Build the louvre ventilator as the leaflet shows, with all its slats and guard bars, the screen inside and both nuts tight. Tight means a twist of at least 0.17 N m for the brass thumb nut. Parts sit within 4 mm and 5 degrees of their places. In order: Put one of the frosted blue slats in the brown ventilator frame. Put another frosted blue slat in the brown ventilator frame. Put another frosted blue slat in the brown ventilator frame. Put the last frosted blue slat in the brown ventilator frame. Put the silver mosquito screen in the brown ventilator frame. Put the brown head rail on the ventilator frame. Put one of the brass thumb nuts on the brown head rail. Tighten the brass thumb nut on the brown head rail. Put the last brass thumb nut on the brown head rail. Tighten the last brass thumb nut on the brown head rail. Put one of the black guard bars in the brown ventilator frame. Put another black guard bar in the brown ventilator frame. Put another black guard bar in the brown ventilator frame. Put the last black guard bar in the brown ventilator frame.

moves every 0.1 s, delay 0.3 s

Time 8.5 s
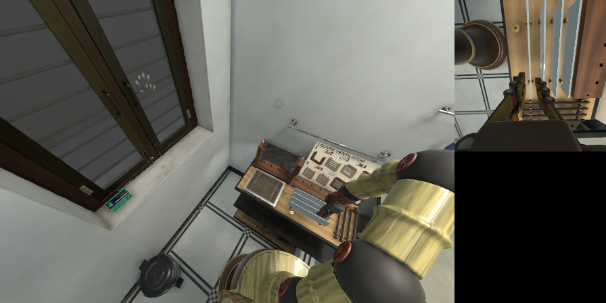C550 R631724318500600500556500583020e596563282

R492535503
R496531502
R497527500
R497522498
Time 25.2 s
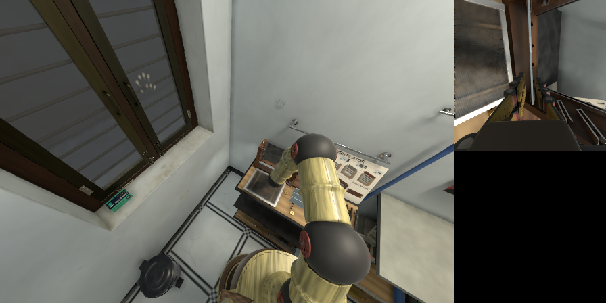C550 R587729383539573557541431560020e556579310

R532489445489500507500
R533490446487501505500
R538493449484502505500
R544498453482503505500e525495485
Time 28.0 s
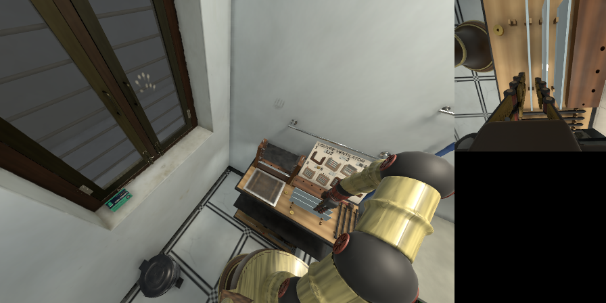C550 R635735327500600500557500582020e600574289

R499507499
hold
hold
R498498499500500500480
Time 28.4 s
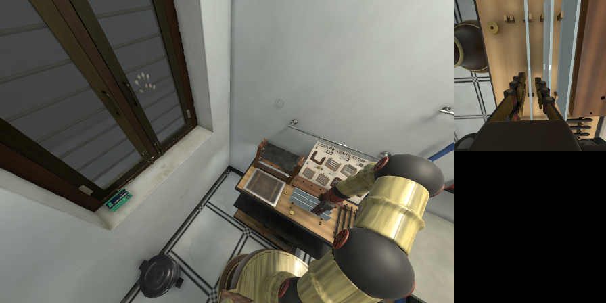C550 R635743327499600500557500582020e602580292

hold
hold
hold
hold
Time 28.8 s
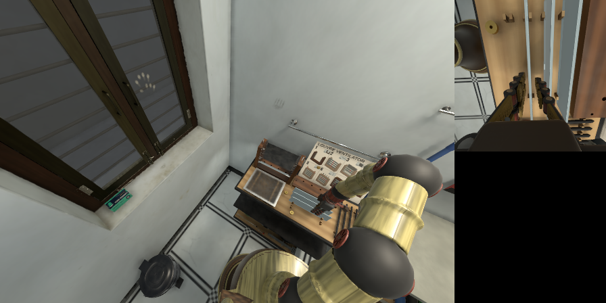C550 R635744327499600500557500582020e603581292

hold
hold
hold
hold
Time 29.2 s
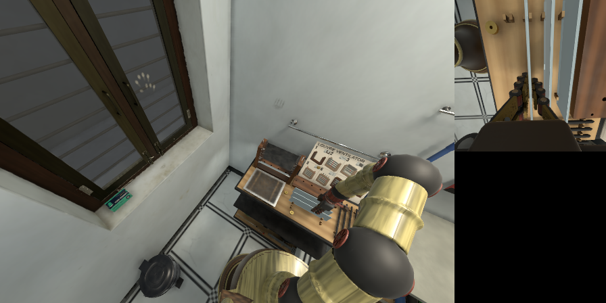C550 R635744327499600500557500582005e603581292

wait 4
R498498498
hold
hold
hold
R499482499
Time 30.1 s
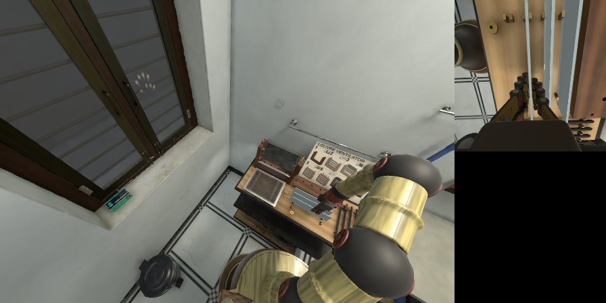C550 R634744327499600500557500582004e603580292

R498466500501500500500
R492450504504500498500
R482445508507500495500
R469448516512500491500
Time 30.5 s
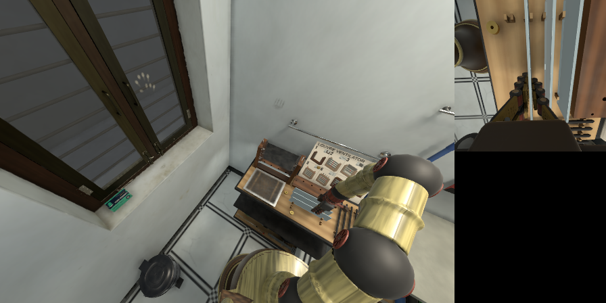C550 R634742326500600500557500582004e602579291

R459457523516500489500
R457467526517499490500
R460474527516499493500
R466480526514499495500
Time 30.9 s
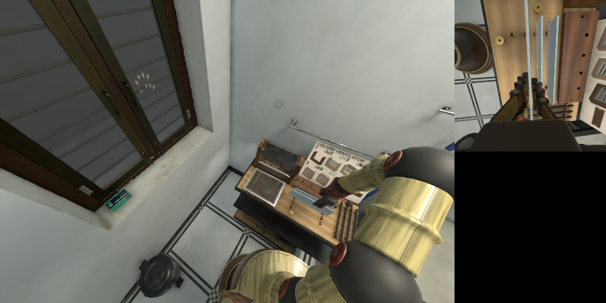C550 R627721331508599511556487582004e588562283

R471486525511498497500
R474490525509497499500
R474491524509498500500
R470491530510498499500
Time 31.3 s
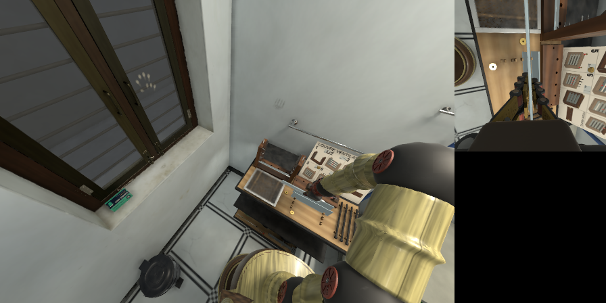C550 R613710341521592532552462576004e574554277

R461491539511498497500
R455492547511499494500
R453493550511501491500
R458495547511502491500
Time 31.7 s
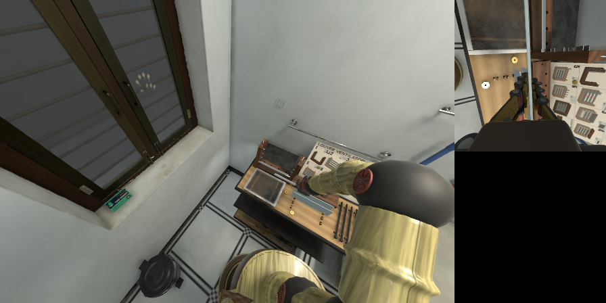C550 R602707352522587545549451572004e564558272

R467498540510501492500
R481502530507500495500
R497508521
R506509513502499501500
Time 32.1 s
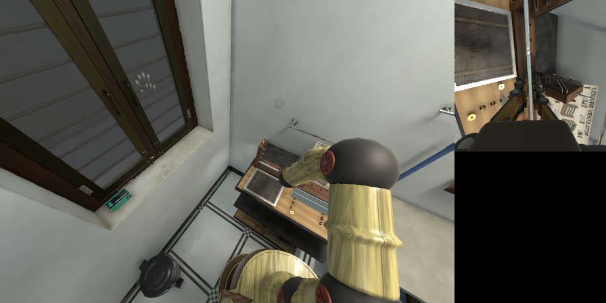C550 R584705371533576556543435563004e554559286

R507506506
R503501501
hold
hold
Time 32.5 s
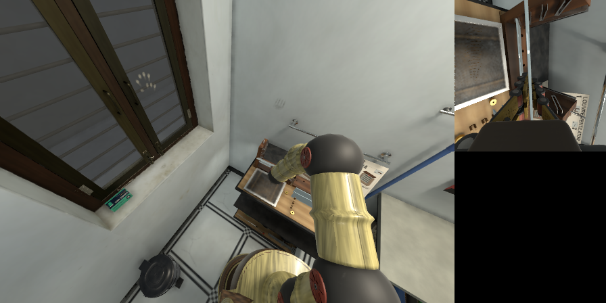C550 R581709382537571560540430559004e552565294

hold
hold
R502498499
hold
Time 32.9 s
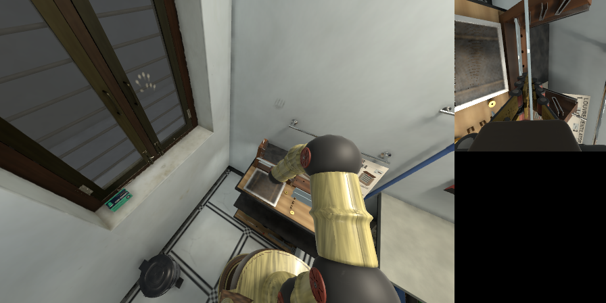C550 R581709382536571560540430559004e551566295

R503498498
R503498498
hold
hold
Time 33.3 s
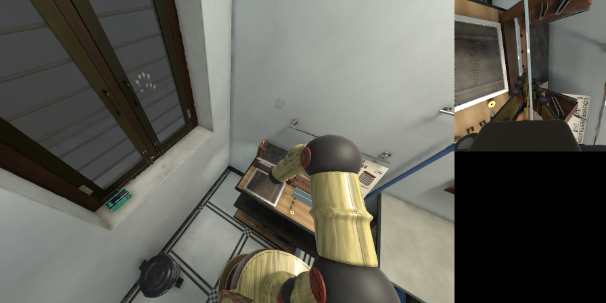C550 R581709382536571560540430559004e552566295

R501498499
R501499500
R501500501
R501501501501501500500
R502501501
